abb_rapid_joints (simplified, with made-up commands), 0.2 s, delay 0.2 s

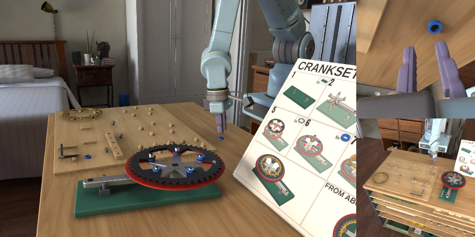R joints -22 40 -7 132 39 18 15, 401 122 872, -9 9 -99, -71 -70 0, 22. Torso joints 581. Base. Camera 822 866 1156, -34 -89 -29, -93 35 1
MoveAbsJ [-21.9,40.2,-6.7,132.1,38.9,17.8,14.8], v10, fine, tool0;
g_MoveTo 22.2;
Set_torso [580.6];
Set_base [0.0,0.0,0.0];

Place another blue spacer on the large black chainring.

MoveAbsJ [-17.9,41.7,-3.5,133.7,40.9,13.9,12.3], v80, fine, tool0;
Set_base [0.1,0.2,0.0];
